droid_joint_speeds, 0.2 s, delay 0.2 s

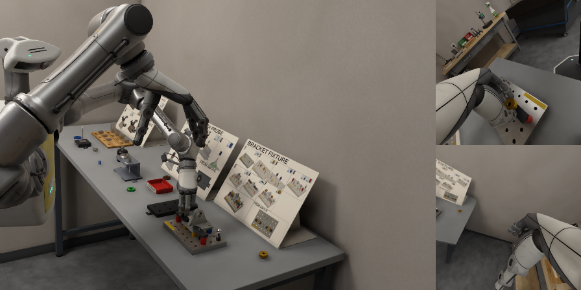R joints 15 109 34 103 -72 96 -153, 399 -396 541, 0 0 -100, 100 0 0, 104, tips 9 -10 133, 25 112 135, 7 113 135, -11 113 131. L joints 83 69 -98 113 122 -37 -56, 549 207 79, 1 1 -100, 7 100 1, 23, tips 16 -32 134, 26 -71 135, 6 -70 135, -11 -43 70. Torso joints 769. Base. Camera 276 -1263 815, 24 92 -31, 97 -23 7

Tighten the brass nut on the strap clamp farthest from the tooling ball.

[0.01, -0.03, 0.01, 0.03, -0.02, 0.02, 0.02, 0.00, 0.000, 0.000, 0.000, 0.000, 0.000, 0.000, 0.000, 0.000, 0.000, 0.000, 0.000, 0.000, 0.00, -0.53, 0.17, -0.51, -0.05, -1.34, -1.49, 0.93, -0.003, 0.005, -0.001, 0.000, 0.000, 0.000, 0.000, 0.000, 0.000, 0.000, 0.000, -0.006, 0.008, 0.000, 0.000, 0.00]
